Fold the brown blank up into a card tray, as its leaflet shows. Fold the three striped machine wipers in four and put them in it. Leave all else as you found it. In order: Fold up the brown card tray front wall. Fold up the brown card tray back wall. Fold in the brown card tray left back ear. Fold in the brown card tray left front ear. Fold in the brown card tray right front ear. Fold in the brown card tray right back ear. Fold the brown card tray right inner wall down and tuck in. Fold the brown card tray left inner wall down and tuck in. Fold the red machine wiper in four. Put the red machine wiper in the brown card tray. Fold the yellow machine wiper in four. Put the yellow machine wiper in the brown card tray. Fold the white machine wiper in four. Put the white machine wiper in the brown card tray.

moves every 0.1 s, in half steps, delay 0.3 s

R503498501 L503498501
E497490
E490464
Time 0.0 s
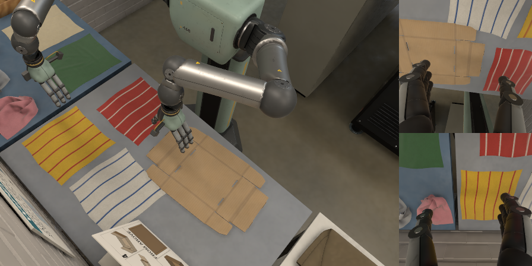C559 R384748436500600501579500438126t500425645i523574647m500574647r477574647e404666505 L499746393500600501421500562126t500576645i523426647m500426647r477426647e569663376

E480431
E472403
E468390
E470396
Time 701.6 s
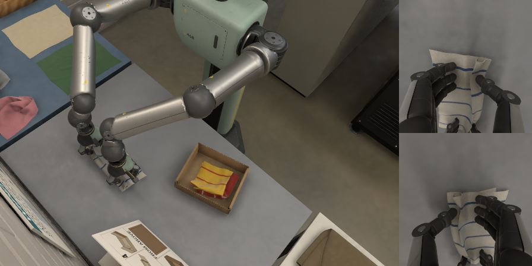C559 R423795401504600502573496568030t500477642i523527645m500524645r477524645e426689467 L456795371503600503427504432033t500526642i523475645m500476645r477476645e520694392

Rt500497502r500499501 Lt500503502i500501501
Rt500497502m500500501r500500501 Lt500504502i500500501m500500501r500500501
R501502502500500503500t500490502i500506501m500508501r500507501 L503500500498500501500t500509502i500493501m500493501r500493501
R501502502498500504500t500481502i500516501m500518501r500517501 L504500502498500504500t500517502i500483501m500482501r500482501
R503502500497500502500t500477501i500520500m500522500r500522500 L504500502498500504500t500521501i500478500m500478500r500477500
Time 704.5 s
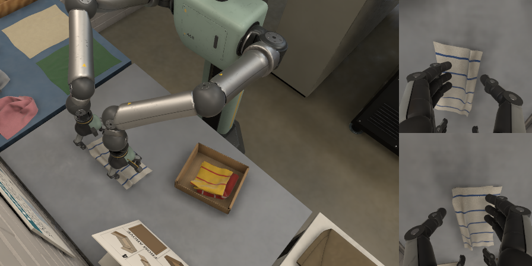C559 R423780403501600501573499568076t500453645i523546646m500546646r477545647e423679473 L457782374501600501436501423054t500537645i523466647m500466647r477467647e526685388

R478476550 L498488517497472500500t500496499i500502500m500502500r500502500e493494508
R478476553500502500500 L498490517499472498500t500491498i500504499m500505499r500504499e491486512
R479476555500502500500 L497492515500472500500t500499500i500501500m500501500r500501500
R481476553500504500500 L497494515498470501500m500499500r500499500
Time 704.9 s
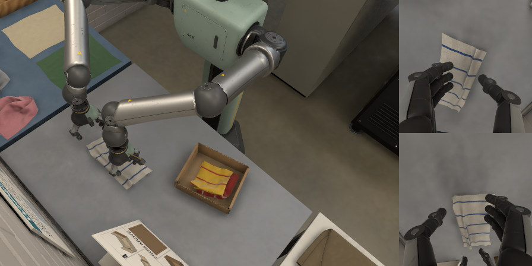C559 R419774411500600500575500567076t500453645i523546646m500546646r477545647e418675481 L457779376500600501453501412047t500533645i523469646m500469646r477469646e527684387

R487476548501504502500e489482541 L498496514498470501500t500504501i500498501e491500505
R492474547501504502500 L496496514498468501500e490494510
R494472548500504500500 L496496514500468500500e489498511
R496472547500506500500 L495498517501470502500
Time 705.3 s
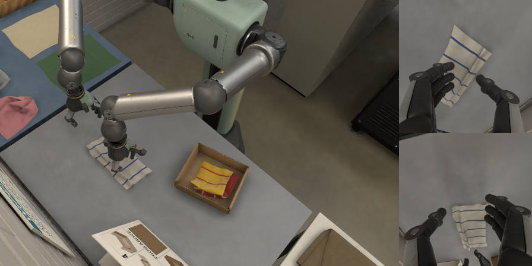C559 R414770422500600500576500565076t500453645i523546646m500546646r477545647e413672493 L455777379500600500473500404042t500530644i523470646m500470646r477470646e526683389

R498472545500506500500 L492500516500470500500
R500474546502506499500 L491502517500470500500e483508514
R502476547502506499500 L489502519500470500500e484500515
R502474547501506502500 L491502517500470500500e486502514
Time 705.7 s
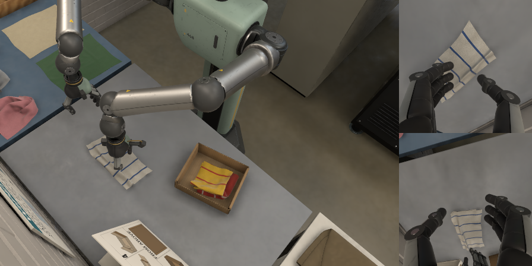C559 R412764433500600499578501562076t500453645i523546646m500546646r477545647e410668503 L454777382500600500497500400046t500532645i523469647m500469646r477469646e525682390

R503474546501504502500 L491502517500470500500
R506476543500504500500 L490502516501470502500
R508478542500506500500e503484536 L491504515500472503500e486508511
R509480541502506499500e509476531 L493506513498472501500e486502514
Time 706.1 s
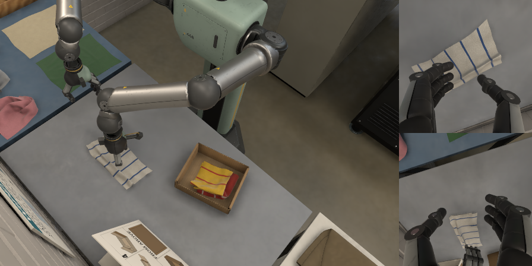C559 R412759443500600500581501559076t500453645i523546646m500546646r477545647e408666514 L451777386500600500519500402046t500532645i523469647m500469646r477469646e522682392

R510478538e506484531 L494504512500474500500e486504514
R509480537500504500500 L496504508500474500500
R510484533 L498506507500476500500
R509486528501504502500 L499508506500476500500
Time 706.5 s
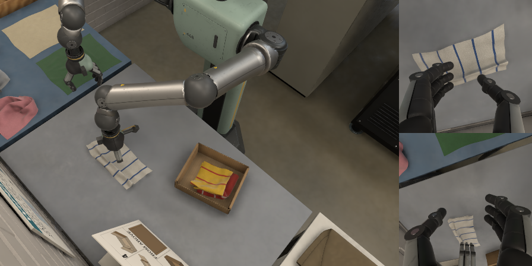C559 R413754452500600500583500556076t500453645i523546646m500546646r477545647e409663523 L448779389500600499540499408046t500532645i523469647m500469646r477469646e520683394

R505490516 L501510502500478500500
R505494506502500499500 L503514500501480502500
L504522502501480502500
L504526499498484501500
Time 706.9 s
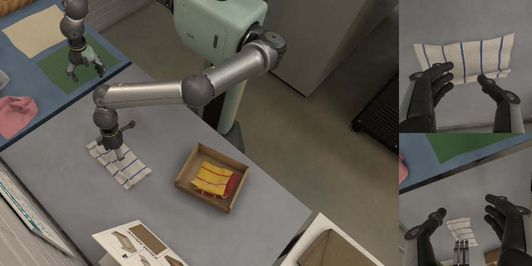C559 R414751459500600499585501553076t500453645i523546646m500546646r477545647e409663531 L447780390500600500557499418046t500532645i523469647m500469646r477469646e518685396

L503516500498490501500
R503498500
L504498502500500500500
hold
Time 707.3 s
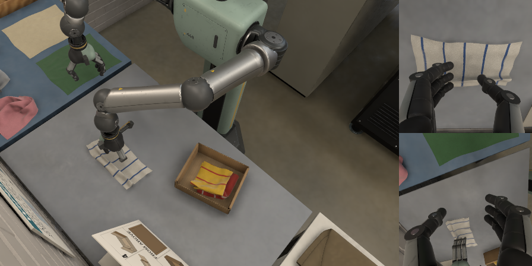C559 R414751459500600500585500553076t500453645i523546646m500546646r477545647e409663531 L447785390500600500568500427046t500532645i523469647m500469646r477469646e518689395

L503498500
hold
hold
R504498499
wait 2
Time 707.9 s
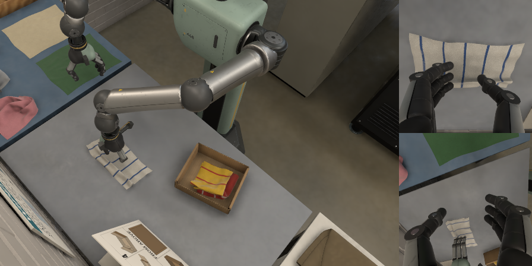C559 R414751459500600500585500553076t500453645i523546646m500546646r477545647e409663531 L447786390500600500569500428046t500532645i523469647m500469646r477469646e518690395

hold
L503504500
L503510500
L504516499
L504518499
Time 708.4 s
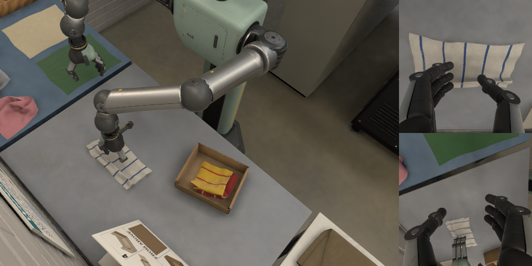C559 R415751459500600500585500553076t500453645i523546646m500546646r477545647e409663531 L447786390500600500569500428046t500532645i523469647m500469646r477469646e518690395

L504520502
L504518502
L503516500
L504512499
